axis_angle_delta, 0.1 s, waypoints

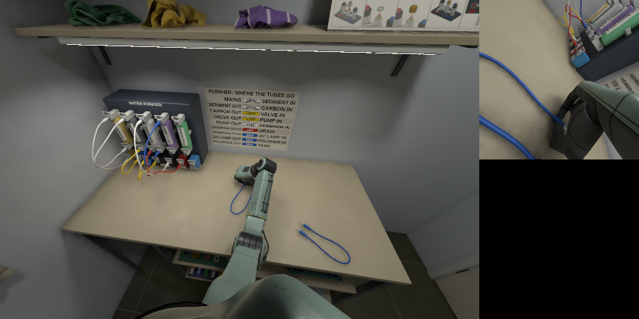R 413 -580 1, 4 -25 -97, 99 15 0, 4, tips 22 38 129, 25 67 131, 8 54 75, -14 52 67. Base. Head -54 43. Camera 78 -67 756, 43 -59 -68, -81 -59 0

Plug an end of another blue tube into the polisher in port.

position: 0.0 0.0 0.1; rotation: -0.07 -0.31 -0.95 0.2; gripper: 0.6; thumb: 0.0 -0.2 0.0; index: -0.1 0.2 0.0; middle: 0.0 0.0 0.0; ring: 0.0 0.0 0.0
base: 0.0 0.0 0.0
head: -0.6 0.0
